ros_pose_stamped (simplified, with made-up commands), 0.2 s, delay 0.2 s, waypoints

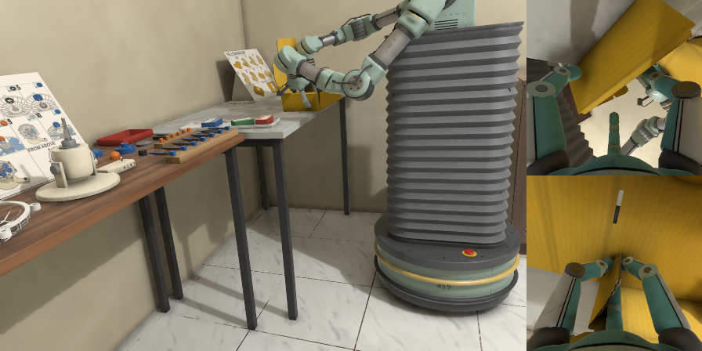R 566 -187 775, -2 -6 -100, 37 93 -6, 0, tips 0 -9 145, 6 3 144, -3 3 144. L 528 39 837, -4 -80 -60, 97 -18 17, 99, tips 0 54 148, 52 -30 147, -51 -30 147. Base. Camera 66 1673 1029, 37 -88 -30, -93 -36 -10
right_pose: {position: {x: 0.5663, y: -0.1874, z: 0.7754}, orientation: {x: -0.189, y: -0.981, z: 0.031, w: 0.004}}
right_gripper: {position: 0.0000}
right_thumb: {thumb_x: 0.0000, thumb_y: -0.0093, thumb_z: 0.1449}
right_index: {index_x: 0.0057, index_y: 0.0027, index_z: 0.1443}
right_middle: {middle_x: -0.0035, middle_y: 0.0030, middle_z: 0.1443}
left_pose: {position: {x: 0.5277, y: 0.0393, z: 0.8367}, orientation: {x: 0.713, y: 0.541, z: -0.288, w: 0.340}}
left_gripper: {position: 0.0989}
left_thumb: {thumb_x: 0.0000, thumb_y: 0.0538, thumb_z: 0.1476}
left_index: {index_x: 0.0518, index_y: -0.0298, index_z: 0.1468}
left_middle: {middle_x: -0.0509, middle_y: -0.0296, middle_z: 0.1466}
base: {forward: 0.0000, left: 0.0000, turn_left: 0.000}

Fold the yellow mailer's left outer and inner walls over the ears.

right_pose: {position: {x: 0.5609, y: -0.1881, z: 0.7572}, orientation: {x: -0.195, y: -0.980, z: 0.026, w: 0.019}}
right_gripper: {position: 0.0369}
right_thumb: {thumb_x: 0.0000, thumb_y: 0.0182, thumb_z: 0.1254}
right_index: {index_x: -0.0267, index_y: -0.0156, index_z: 0.1132}
right_middle: {middle_x: 0.0272, middle_y: -0.0154, middle_z: 0.1133}
left_pose: {position: {x: 0.5175, y: 0.0748, z: 0.8708}, orientation: {x: 0.724, y: 0.578, z: -0.253, w: 0.278}}
left_gripper: {position: 0.1034}
left_thumb: {thumb_x: 0.0000, thumb_y: 0.0591, thumb_z: 0.1468}
left_index: {index_x: 0.0520, index_y: -0.0304, index_z: 0.1468}
left_middle: {middle_x: -0.0521, middle_y: -0.0302, middle_z: 0.1464}
base: {forward: -0.0003, left: -0.0003, turn_left: 0.000}
